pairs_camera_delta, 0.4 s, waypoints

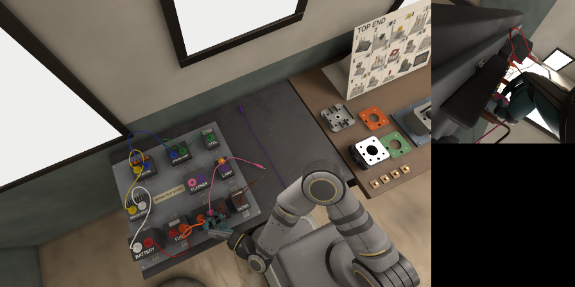R -18 237 799, -27 -74 61, -96 27 -9, 0, tips 14 30 90, 15 47 92, 6 38 54. Base. Camera 901, -6 -36 -93

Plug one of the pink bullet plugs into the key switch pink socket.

position x=+3 y=+5 z=+16 rotation rx=-0.1 ry=+0.5 rz=-0.1 grip=+1 thumb thumb_x=+4 thumb_y=+23 thumb_z=-17 index index_x=+6 index_y=-24 index_z=-21 middle middle_x=+0 middle_y=+0 middle_z=+0 | base forward=+0 left=+0 turn_left=+0.0
